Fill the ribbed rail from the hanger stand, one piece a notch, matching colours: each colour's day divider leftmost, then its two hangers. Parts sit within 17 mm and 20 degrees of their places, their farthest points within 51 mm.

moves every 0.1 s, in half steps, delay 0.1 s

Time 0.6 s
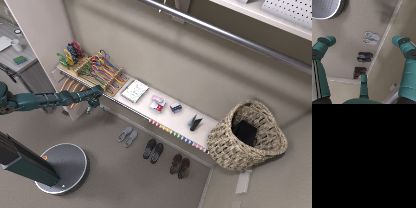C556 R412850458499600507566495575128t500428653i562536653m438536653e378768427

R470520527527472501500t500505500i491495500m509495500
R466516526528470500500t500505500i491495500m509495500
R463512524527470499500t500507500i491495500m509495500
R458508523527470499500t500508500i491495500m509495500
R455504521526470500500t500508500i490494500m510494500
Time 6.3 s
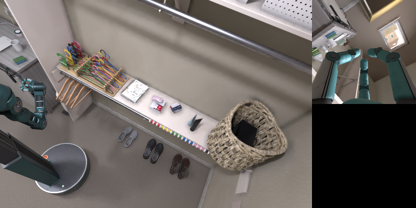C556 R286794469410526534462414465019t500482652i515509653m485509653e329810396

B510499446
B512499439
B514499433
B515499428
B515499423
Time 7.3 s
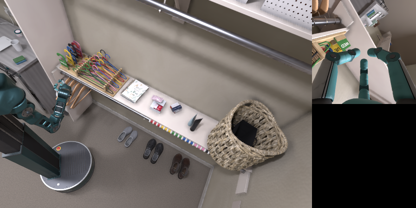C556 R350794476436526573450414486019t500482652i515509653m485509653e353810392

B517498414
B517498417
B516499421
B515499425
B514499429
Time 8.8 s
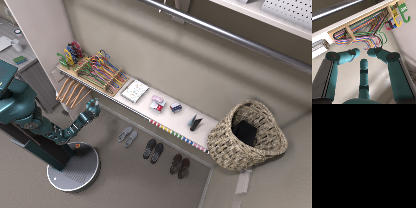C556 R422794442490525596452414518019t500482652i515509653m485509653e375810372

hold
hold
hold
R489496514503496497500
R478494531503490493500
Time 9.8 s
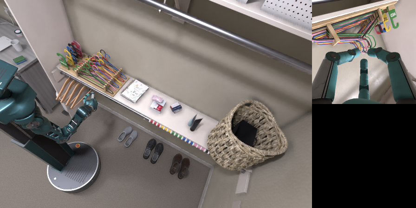C556 R410791456477521595440420503019t500482652i515509653m485509653e373810375

R428480583513472480500
R426480582516472480500
R426480582516474480500
R425480581513474480500
R425480581513474480500
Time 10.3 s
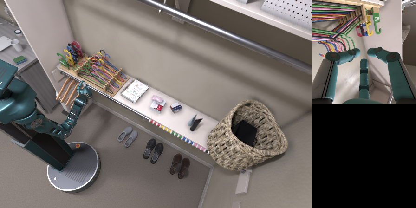C556 R391785477456515589430433477019t500482652i515509653m485509653e374809383

R425480581515474478500
R425480578515476478500
R423478577513476480500
R422478578512476479500
R422478578513476477500
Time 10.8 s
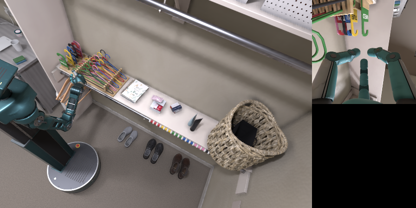C556 R372781496441514580427449455019t500482652i515509653m485509653e373805396

R422476578514476476500
R425476578514478476500
R428474580516478474500
R437472578514478473500
R451470576514480470500
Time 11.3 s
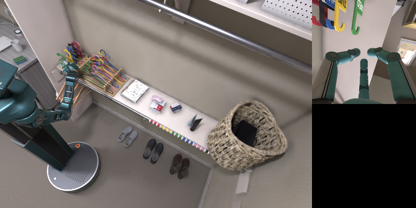C556 R349774518427519566431473432019t500482652i515509653m485509653e370796414

R474470571514484467500
R496474566512486466500
R517482555509488469500
R525492546508492473500
R515512530505496484500
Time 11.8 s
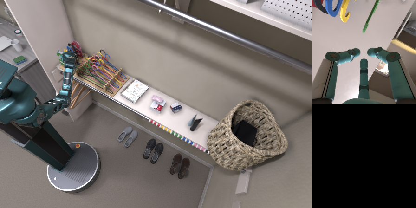C556 R343768535425533557439499420019t500482652i515509653m485509653e369781431

R497524516
R492522504
hold
hold
hold
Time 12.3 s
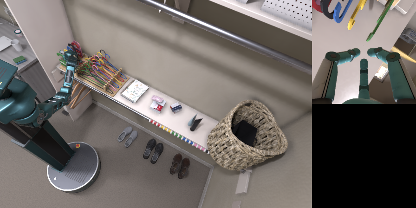C556 R344772539426537556441506419019t500482652i515509653m485509653e369778433

hold
R500500500
Rt500499500i505503500m495503500
hold
hold
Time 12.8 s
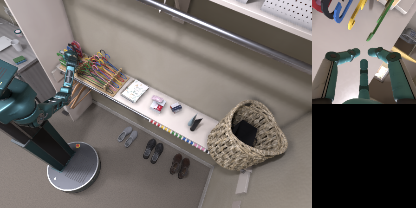C556 R344772539426537557441506419023t500481652i517510653m483510653e369779433

hold
hold
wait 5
R496512505
R491526508
R484540510
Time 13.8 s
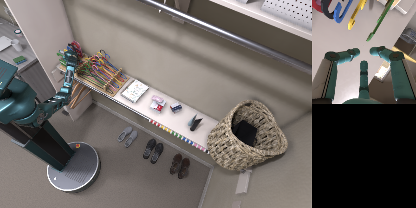C556 R344772540426537557441506419028t500481652i520512653m480512653e369779433

R480546512
R481546511
R484540507
R489532507
R491524508
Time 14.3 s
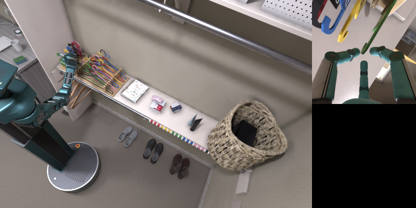C556 R340783542426537556441505419028t500481652i520512653m480512653e367780432

R494518508
R495514506
hold
hold
hold
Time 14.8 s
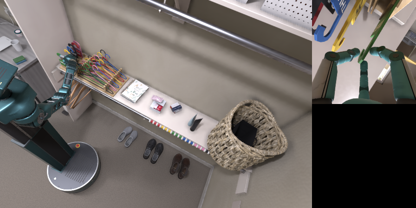C556 R338788544426537556441505419028t500481652i520512653m480512653e366779433

hold
Rt500508501i493496500m507496500
Rt500510500
Rt500512498
R500500500t500509497
Rt500511495i498499499
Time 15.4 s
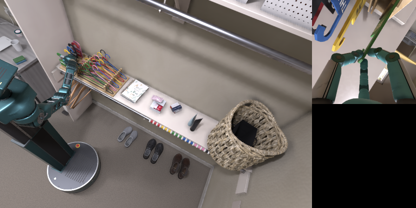C556 R338787544426537557441505419013t500490653i515509653m485509653e366779433

Rt500515493i497498498m503499498
Rt500517492i496498498m504498498
Rt500517492i495497497m505497497
Rt500518490i493496496m506497496
Rt500520488i492495496m507496496
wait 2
R498482496
R496462489502498501500
R486440473
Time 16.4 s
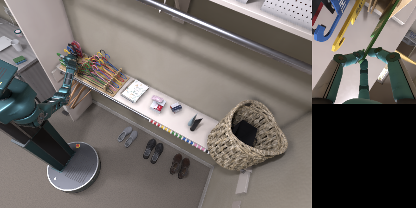C556 R338787544426537556441505419012t500492653i515509653m485509653e366779433

R479432455500500500500t500504497i499499500m502499500
R487442433498504499500t500507495m504498500
R510460418500506497500t500509493m505497500
R536488411500510497500t500513491i498499499m506496498
R560506410501512496500t500515490m507496497
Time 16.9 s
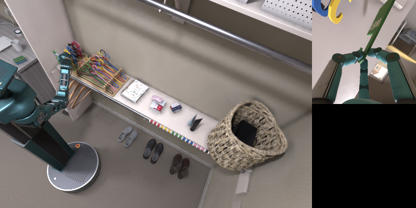C556 R336773531428538558440506420012t500491652i515508653m485509654e365786427

R571520411501512496500t500518491i497498499m507496496
R575524414501512496500
R573528412501514496500
R570530413501514496500
R569534411501514496500t500505497i498499498m501499498
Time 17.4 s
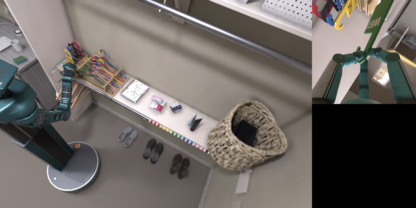C556 R352776511435539565432509427011t500493652i515509653m485508654e369799409

R569534414500516497500t500507496i496498497m502499497
R567536413498516496500t500509495i495497497
R567536413498518496500t500512494i495497497m503498497
R566540412498520496500t500515493i494497498m505497498
R563540415500522497500t500517492i493496498m506496498
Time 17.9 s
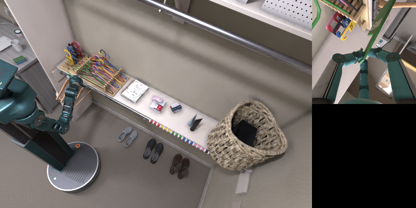C556 R371785487448542575421512439012t500492652i514508652m485509652e370808388

R562540419498522499500
R558538428498522499500
R544530445498518499500t500504497i499499499m502499500
R527520463500514500500t500506494m503498499
R514510483t500509492i498499498m505497499
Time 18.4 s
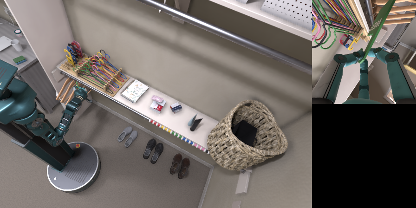C556 R387794468464543583412513455012t500492653i515508653m485509653e362811368

R505504494t500512491i497498497m506497498
Rt500515491i496498497m506496498
R500500500498500499500t500516493i495497498m507496497
hold
hold
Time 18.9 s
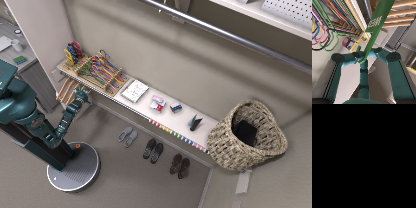C556 R389796465467543584410513458011t500492651i515509652m486508653e361811365

hold
Rt500504498i498499500m501499499 B504500499
Rt500507497i497498500m502499498 B512500498
R503500500t500509495i496498499m502499497 B522500496
Rt500512494i495497499 B531500494
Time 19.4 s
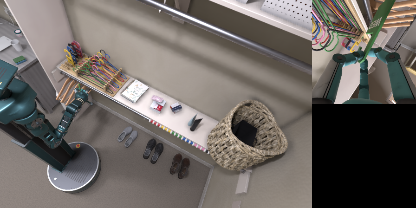C556 R390796465467544584410513458012t500491652i515509653m485509653e362811365

R508500496502500501500t500515492i494497497m504498497 B539500493
Rt500517491i493496496m505497497 B547500492
B554500490
B560499488
B565499488
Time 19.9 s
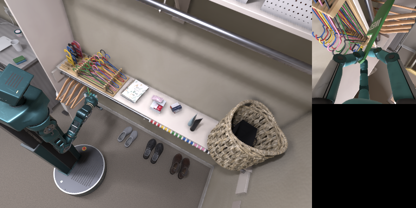C556 R412796455469543585409513460011t500493652i515508653m485509652e381811356

R504500498t500504498i499499500m502499501 B569499489
Rt500506496i498499499m504498501 B571499489
Rt500509494m506497500 B573499487
Rt500512492i496498497m507496499 B574499487
Rt500515492i495497497m507496498 B574499488
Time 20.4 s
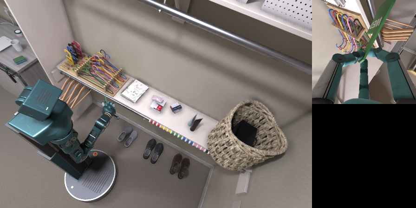C556 R449796438473543586407513464012t500491652i515509653m485509654e413811340

Rt500517491i494497496m507496496 B571499488
B568499488
B564499489
Rt500504498i498499500m501500498 B559499490
Rt500507497i497499501 B553500492
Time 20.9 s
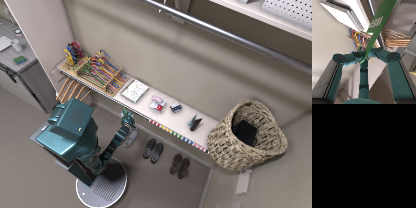C556 R485796419477543587406513469011t500493652i515509652m486508654e445811323

Rt500509496i496498501m500500498 B546500493
Rt500512494i495497500m502499497 B538500493
Rt500515493i494497499m503498497 B530500493
Rt500516491i493496496m506497497 B521500496
B512500498
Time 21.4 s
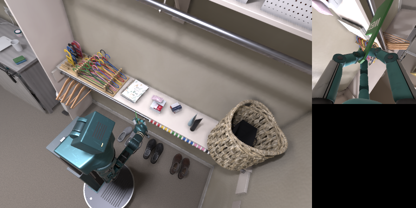C556 R506796407479543588405513471012t500492652i515509654m484509652e464811311

hold
hold
Rt500504497i499499498m503498500
Rt500506496i498499497m505497501
Rt500509494m506497500
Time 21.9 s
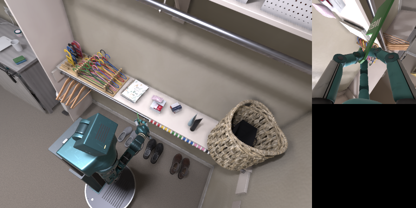C556 R509796404479543588405513471012t500493652i515509654m484509652e467811310

Rt500512493i497498497m507496500
Rt500514492i496497497m508495497
Rt500516491i494497498m508495495
hold
hold
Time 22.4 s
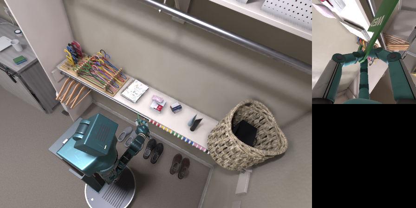C556 R509796404479543588405513471011t500492651i515509652m486508654e467811310

R500510500500506503500
R501524498500514503500
R501544498501524506500
R501560496501530508500
R505572491504534508500
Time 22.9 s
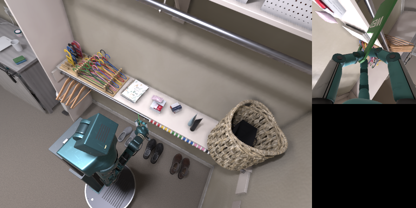C556 R510799404484543589403511478011t500492651i515509652m486508653e464811306

R509574489505534507500
R510560490503526505500
R508542493503518503500
R507522498
hold
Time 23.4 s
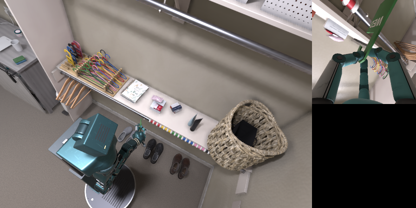C556 R512816402506539592400505505011t500492651i515509652m486508653e458809295

hold
hold
B501500500
B508500498
B521500496
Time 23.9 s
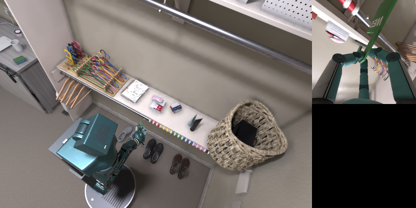C556 R513817402508539592400505506011t500492651i515509652m486508653e458809294

R503500497 B537500493
B550500490
B558499488
B561499487
B560499489
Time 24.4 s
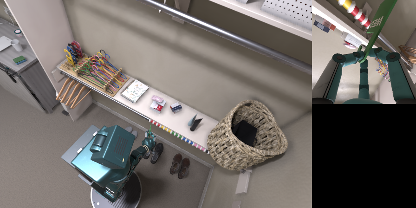C556 R535817388511539591401505509011t500492651i515509652m486508653e474809284

B554500491
B544500492
B530500494
B515500496
hold
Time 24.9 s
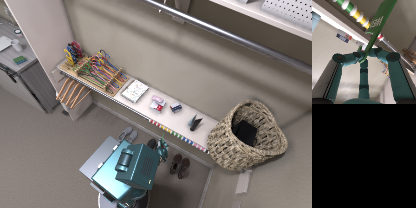C556 R557817373513539591401505512011t500492651i515509652m486508653e495809270

hold
hold
hold
hold
hold
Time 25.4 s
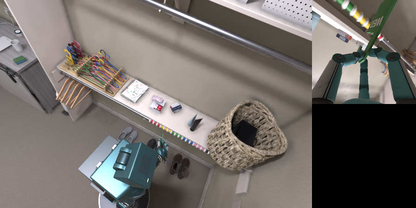C556 R555817374513539591401506512011t500492651i515509652m486508653e495809270

hold
hold
hold
hold
R508514499502506501500
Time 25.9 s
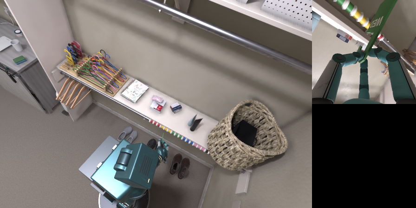C556 R556817374513539591401505512011t500492651i515509652m486508653e495809270

R518530499503512503500
R529552503505518504500
R536568503506524505500
R542578503508528506500
R541572500509528505500
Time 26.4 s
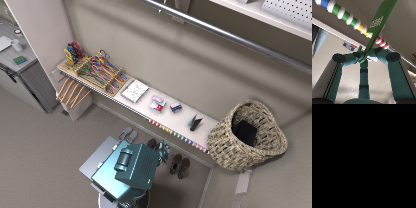C556 R563829374525537590404502526011t500492651i515509652m486508653e497810270

R532556498509522502500
R521538496504514501500
R510518498503508500500
hold
R500500500
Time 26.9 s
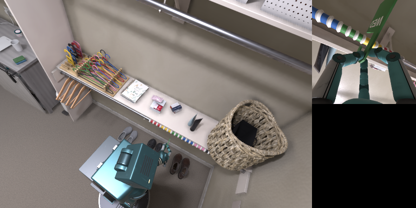C556 R569840374537532587408499540011t500492651i515509652m486508653e499810274

hold
R503500503
R509500515
R516500528
R523500544500500503500
R528502551
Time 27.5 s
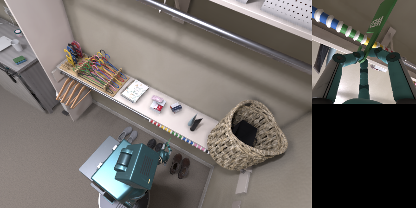C556 R571840377537532587408499540011t500492651i515509652m486508653e501811277

R530502549
R525502543
R521500538
R518498535
R516498534
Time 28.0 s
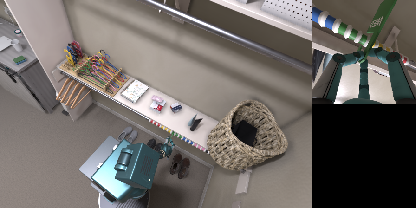C556 R577840389537533587408497540011t500492651i515509652m486508653e508811289

R516500534
R518502532
R517506529
R514510527
R511512522
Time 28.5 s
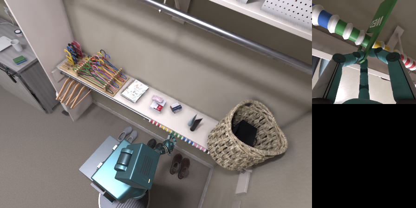C556 R581841396537533587408497540011t500492651i515509652m486508653e512810297

R507516516
R505520509
R503520505
R502518501
R500510500
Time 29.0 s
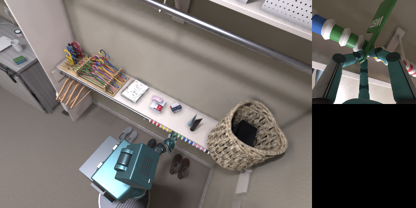C556 R584845401537533587408497540011t500492651i515509652m486508653e515809302

hold
hold
Rt500492499i506504500m494504500
Ri506503499m494503499
Rt500492498
Rt500490500i505503500m495503500
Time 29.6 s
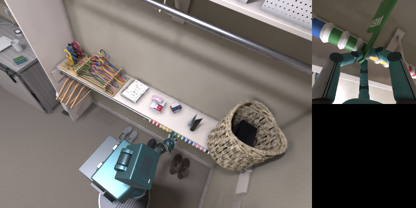C556 R584847401537533587408497540019t500488650i518511652m483510653e515809303

Rt500491502i501501501m498501500
hold
hold
Ri499499500m501500500
hold
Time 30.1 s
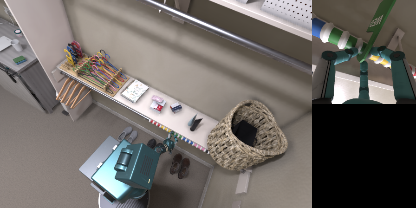C556 R584847401537533587408497540031t500476652i521512652m479512653e515809303

hold
R493498484
R484494466
R472492442
R464484427
R451472440502500504500
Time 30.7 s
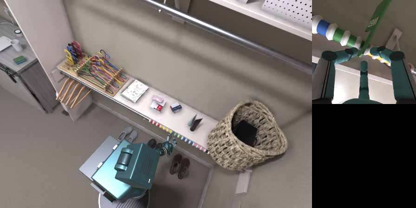C556 R580845393537533587408497540031t500476652i521512652m479512653e512810296

R441456468500498510500
R431444503497496516500
R423438525495494519500
R420434536494492523500
R421430534493490525500
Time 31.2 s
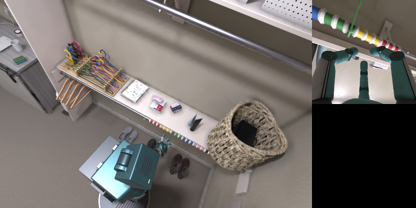C556 R563833389531539587408488538031t500476652i521512652m479512653e505811284

R422426533492488527500
R424426531492486527500
R425424532494484526500
R428426535494484526500
R434428537494484526500
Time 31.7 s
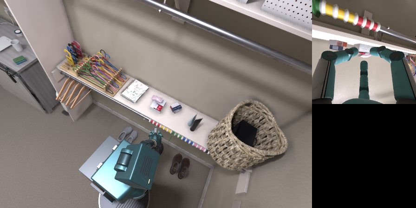C556 R542814397511549586410469529031t500476652i521512652m479512653e507811294

R443434536496484525500
R458448530496486517500
R474464520498490512500
R487482510
hold
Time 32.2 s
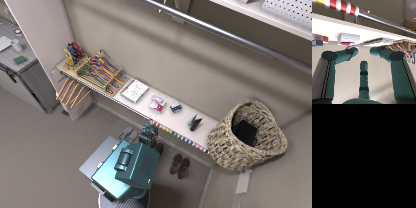C556 R530801404493553585413455520031t500476652i521512652m479512653e510807310

hold
hold
hold
hold
B497500500
B491500501
